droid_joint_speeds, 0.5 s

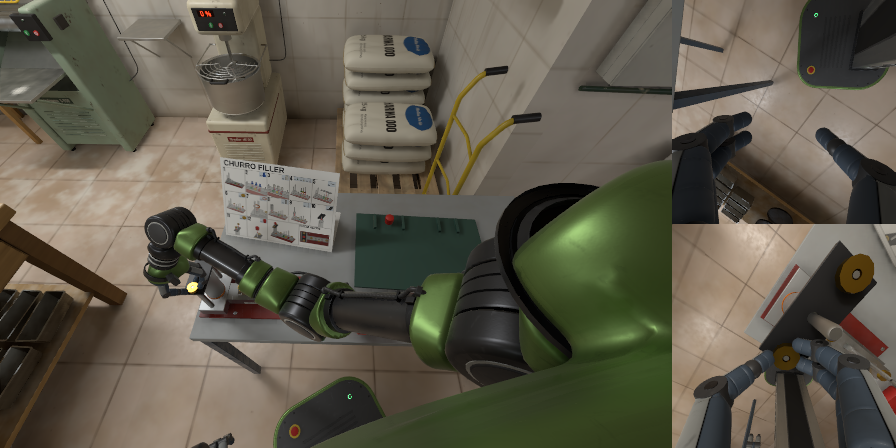R joints -35 35 71 34 -90 117, 546 175 1018, 1 -5 -100, 22 -97 5, 19, tips 0 -18 144, 12 17 146, -12 19 146. L joints -5 -51 133 0 -106 0, 139 218 892, 27 -2 -96, -96 7 -27, 70, tips 0 44 145, 12 -43 147, -12 -43 147. Torso joints 736. Base. Head -28 54. Camera 96 -32 1731, 51 -27 -81, -47 -88 0

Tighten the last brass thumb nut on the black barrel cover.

[-0.11, -0.14, 0.24, -0.72, 0.45, 1.36, 0.97, 0.000, 0.000, 0.000, 0.000, 0.002, 0.002, 0.000, -0.002, -0.001, 0.01, 0.00, 0.00, 0.00, 0.00, -0.01, 0.44, 0.000, 0.000, 0.000, 0.000, 0.000, 0.000, 0.000, 0.000, 0.000, 0.000, 0.000, 0.000, 0.000, 0.00, 0.00]
